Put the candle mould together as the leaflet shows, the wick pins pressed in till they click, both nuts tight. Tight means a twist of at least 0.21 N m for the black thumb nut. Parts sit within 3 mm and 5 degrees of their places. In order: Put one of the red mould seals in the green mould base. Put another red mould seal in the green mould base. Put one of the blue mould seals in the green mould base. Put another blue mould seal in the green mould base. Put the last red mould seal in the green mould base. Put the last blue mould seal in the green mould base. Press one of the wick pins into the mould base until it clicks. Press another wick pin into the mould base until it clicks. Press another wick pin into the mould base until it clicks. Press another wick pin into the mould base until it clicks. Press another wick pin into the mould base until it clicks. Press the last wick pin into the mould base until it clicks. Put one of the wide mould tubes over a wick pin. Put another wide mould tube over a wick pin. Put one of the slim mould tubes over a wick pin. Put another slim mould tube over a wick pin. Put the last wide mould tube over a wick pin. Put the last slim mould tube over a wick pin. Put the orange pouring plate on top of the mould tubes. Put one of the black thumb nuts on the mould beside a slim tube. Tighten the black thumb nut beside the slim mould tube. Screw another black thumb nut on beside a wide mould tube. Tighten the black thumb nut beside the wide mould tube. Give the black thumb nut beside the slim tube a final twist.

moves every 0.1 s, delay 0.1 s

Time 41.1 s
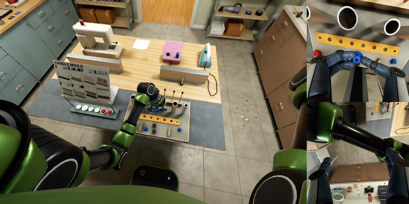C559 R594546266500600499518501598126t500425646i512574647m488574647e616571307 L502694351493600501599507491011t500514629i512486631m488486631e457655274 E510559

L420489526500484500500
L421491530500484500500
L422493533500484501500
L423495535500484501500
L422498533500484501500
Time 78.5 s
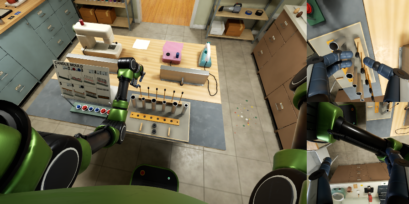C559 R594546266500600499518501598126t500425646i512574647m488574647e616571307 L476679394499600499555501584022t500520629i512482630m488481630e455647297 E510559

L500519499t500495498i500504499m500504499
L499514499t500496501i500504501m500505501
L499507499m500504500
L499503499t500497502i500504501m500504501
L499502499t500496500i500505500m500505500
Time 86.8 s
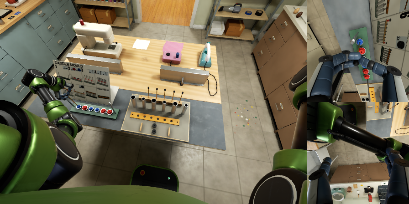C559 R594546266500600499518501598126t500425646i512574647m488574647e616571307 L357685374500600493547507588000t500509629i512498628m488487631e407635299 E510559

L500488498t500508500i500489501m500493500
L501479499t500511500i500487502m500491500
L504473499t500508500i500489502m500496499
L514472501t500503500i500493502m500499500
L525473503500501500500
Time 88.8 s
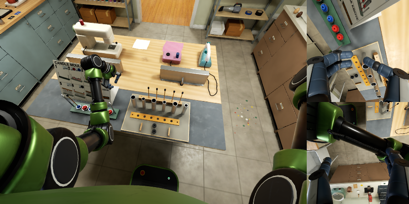C559 R594546266500600499518501598126t500425646i512574647m488574647e616571307 L437669384498600497562504579022t500520629i512481630m488480631e442648294 E510559

L577509510501504499500
L574508510501503499500
L569508509502503500500
L561508508
L553507506501502499500
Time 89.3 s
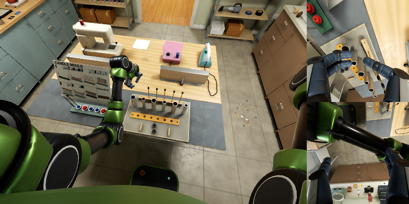C559 R594546266500600499518501598126t500425646i512574647m488574647e616571307 L472673389498600498567503574022t500520629i512481630m488480631e453647296 E510559

L541506505
L530506503
L517504502
hold
hold
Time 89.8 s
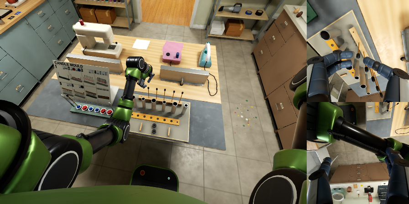C559 R594546266500600499518501598126t500425646i512574647m488574647e616571306 L490677391499600498568502573022t500520629i512481630m488480631e459645299 E510559

hold
hold
L499499499
L498499499
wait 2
L500500497501501501500
L501502495t500497499i500502499m500502499
L501507494t500497500i500503500m500503500
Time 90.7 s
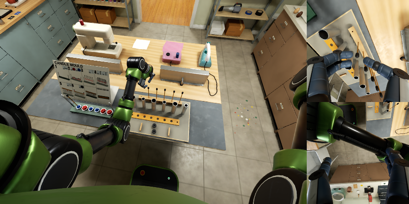C559 R594546266500600499518501598126t500425646i512574647m488574647e616571306 L490677391499600499568502573022t500520629i512481630m488480631e459645298 E510559

L500512496t500498499i500502499m500502499
L500518498t500495498i500504499m500504499
L499522499t500499500i500501500m500501500
L499520499t500496498i500503499m500503499
L499514499t500501501i500500501m500500501
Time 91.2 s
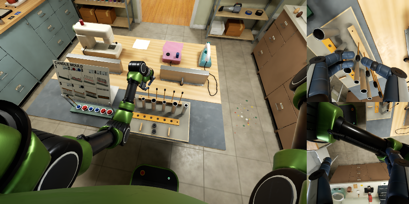C559 R594546266500600499518501598126t500425646i512574647m488574647e616571307 L491683390498600499569502573014t500515628i512485630m488484630e459647296 E510559

L499508499t500498500i500502500m500502500
Lt500498502i500503501m500504501
L499502499i500504501
Lt500497501i500504500m500504500
L497500501t500496500i500505500m500505500
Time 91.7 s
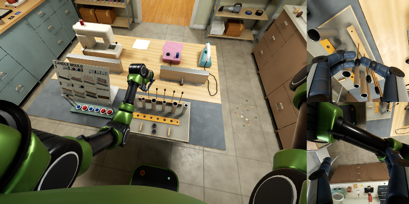C559 R594546266500600499518501598126t500425646i512574647m488574647e616571307 L491687390498600499569502573008t500513629i512488631m488488631e459647295 E510559

L495500502t500501500i500505500m500499500
Lt500501500i500505500m500499500
L497500501t500499499i500499500m500501499
Lt500494497i500501498m500505498
Lt500491495i500503497m500507497
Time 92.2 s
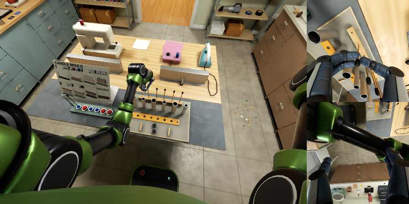C559 R594546266500600499518501598126t500425646i512574647m488574647e616571307 L490687391498600499569502573005t500512629i512493630m488488631e458647296 E510559

Lt500490494i500506496m500508496
Lt500492495i500504498
L499495499t500493496m500509496
L499487499i500501500
L499477499
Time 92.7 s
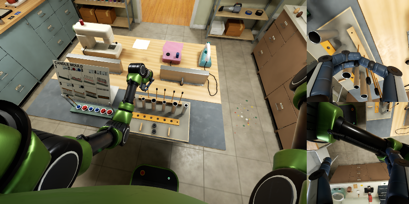C559 R594546266500600499518501598126t500425646i512574647m488574647e616571307 L490686391498600499569502573000t500509628i512497627m488488630e458647296 E510559

L499466499i500501500m500510496
L499461499
L497460499
L490464497
L479470495
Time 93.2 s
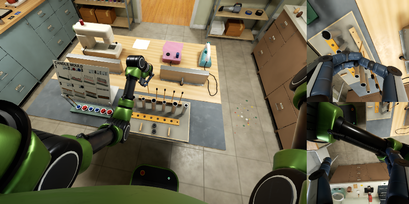C559 R594546266500600499518501598126t500425646i512574647m488574647e616571307 L489672391498600500569502573000t500509628i512498627m488488631e459645299 E510559

L465478493499499500500t500494497i500501500m500511494
L451485492499498500500
L439491489
L430495488499498500500
L424499486499498500500
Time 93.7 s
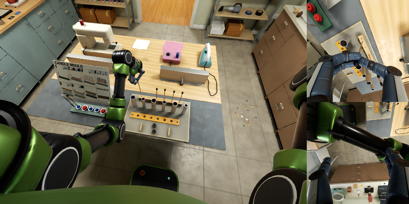C559 R594546266500600499518501598126t500425646i512574647m488574647e616571306 L472664388498600499567502574000t500509628i512498628m488488631e454646299 E510559

L421502486499498500500
L421504485499498500500
L421505485500498500500
L422507484500498500500
L421508484500498501500
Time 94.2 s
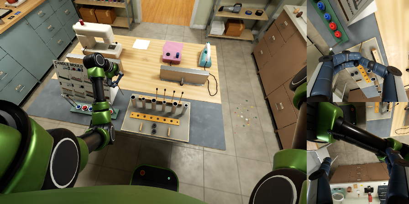C559 R594546266500600499518501598126t500425646i512574647m488574647e617571307 L439666383499600498565502576000t500509628i512498628m488488631e442648294 E510559

L421509485499498501500t500494497i500501499m500512493
L421510486499498501500
L422511487
L422511487
L424510488500499500500
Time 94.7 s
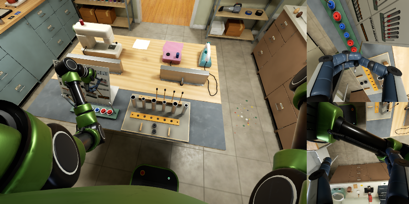C559 R594546266500600499518501598126t500425646i512574647m488574647e617571307 L406670377499600497563503577000t500509628i512498627m488489631e431647293 E510559

L426510488
L433509489500499501500
L442509490500499501500
L453508492
L464507493
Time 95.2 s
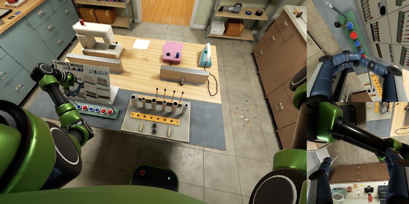C559 R594546266500600499518501598126t500425646i512574647m488574647e617571307 L377675373499600497562503578000t500509628i512498627m488489631e418643295 E510559

L476505495
L487502497
hold
Lt500494498m500512492
hold
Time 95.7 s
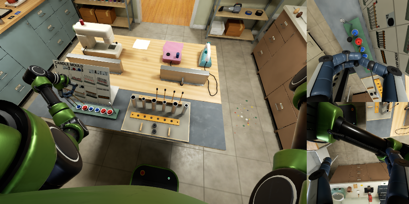C559 R594546266500600499518501598126t500425646i512574647m488574647e617571307 L368677372499600497562503578000t500509628i512498627m488489631e413640295 E510559

hold
hold
hold
L502499498
hold
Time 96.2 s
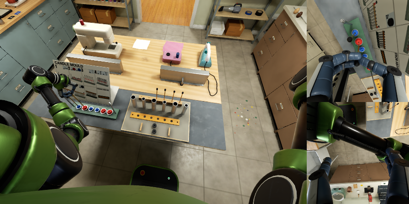C559 R594546266500600499518501598126t500425646i512574647m488574647e617571307 L368677372499600497562503578000t500509629i512498627m488489631e413640295 E510559

hold
L501499499
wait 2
L500500498500500501500
L501502497500500502500
L501504497
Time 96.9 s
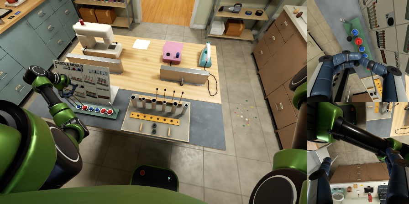C559 R594546266500600499518501598126t500425646i512574647m488574647e617571307 L369677372498600497562503578000t500509629i512498627m488489631e413640295 E510559

L502505498500500502500
L501506498
L501506499
L500506499
L500506499
